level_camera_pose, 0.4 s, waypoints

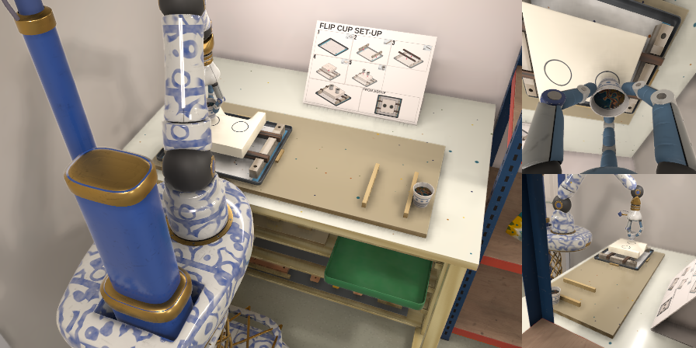R -195 846 1239, -1 100 0, -78 -1 62, 43, tips 0 -29 146, 26 15 146, -26 15 147. Base. Camera 995, -3 67 74, 100 4 0
R451712560499600500422499562043t500500500i500500500m500500500 B500500500

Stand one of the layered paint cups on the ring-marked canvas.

R452713560500600500421500561028t500502499i497498499m503498499
